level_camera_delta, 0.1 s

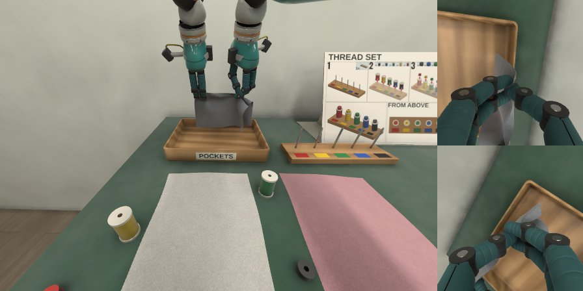R 63 101 481, -1 91 42, 56 35 -75, 0, tips 0 -1 142, 12 1 143, -12 7 146. L -55 105 483, 2 91 40, 1 -40 91, 0, tips 0 3 146, 12 -5 147, -12 -5 147. Base. Head 3 32. Camera 259, 0 53 85, 100 0 0

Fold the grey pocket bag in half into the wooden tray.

R500500500t500515491i500490494m500482491 L500500501501500500500t500475484i500521488m500522488 B500500500
